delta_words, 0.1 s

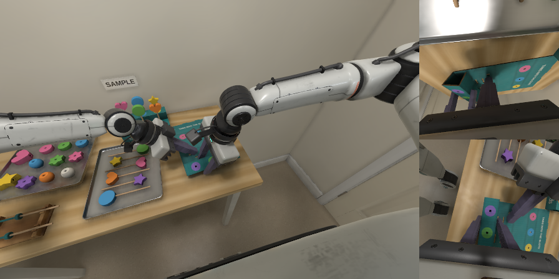R -17 411 265, -27 96 11, -37 -21 90, 45. L -61 425 329, 61 75 25, -36 -1 93, 0. Base. Camera 445, 0 74 67, 100 0 0

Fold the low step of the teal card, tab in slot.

R left 3 down 1 away 10 tipnear 4 tipright 2 close 7 L left 1 down 11 near 2 tipnear 1 tipleft 1 B500500500
